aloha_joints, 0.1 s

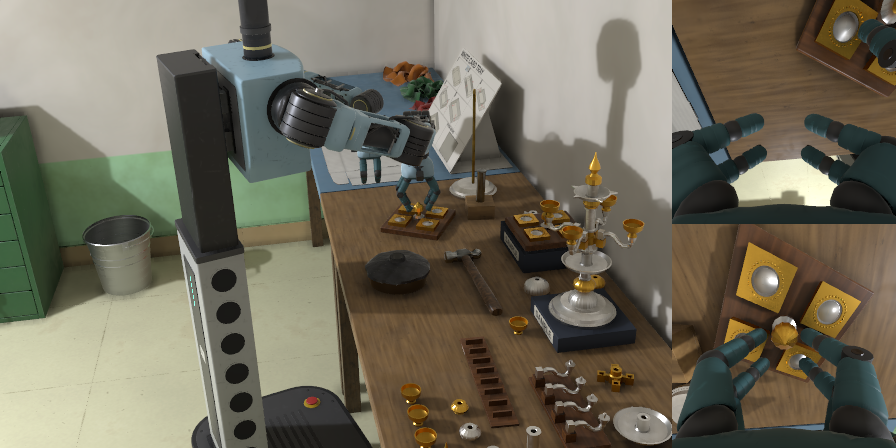R joints 65 -8 -89 54 67 -79 -94, 468 85 50, 0 0 -100, -92 38 0, 34, tips 19 -25 131, 19 25 131, -19 25 131, -19 -25 131. L joints 53 59 -78 115 65 -80 123, 396 223 76, 0 -1 -100, -39 -92 0, 34, tips 19 25 110, 19 -25 109, -19 -25 110, -19 25 110. Torso joints 727. Base. Camera -417 -1636 967, 32 84 -45, 92 -38 -6
[0.929, 1.025, -1.355, 2.007, 1.130, -1.399, 2.155, 0.31, 0.019, 0.025, 0.110, 0.019, -0.025, 0.109, -0.019, -0.025, 0.110, -0.019, 0.025, 0.110, 1.129, -0.138, -1.556, 0.942, 1.165, -1.377, -1.634, 0.31, 0.019, -0.025, 0.131, 0.019, 0.025, 0.131, -0.019, 0.025, 0.131, -0.019, -0.025, 0.131, 0.727, 0.000, 0.000, 0.000]

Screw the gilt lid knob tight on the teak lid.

[0.929, 1.025, -1.355, 2.007, 1.130, -1.399, 2.155, 0.31, 0.019, 0.026, 0.110, 0.019, -0.025, 0.109, -0.019, -0.025, 0.110, -0.019, 0.025, 0.110, 1.127, -0.134, -1.554, 0.947, 1.166, -1.373, -1.654, 0.30, 0.019, -0.025, 0.131, 0.019, 0.025, 0.131, -0.019, 0.025, 0.131, -0.019, -0.025, 0.131, 0.727, 0.000, 0.000, 0.000]
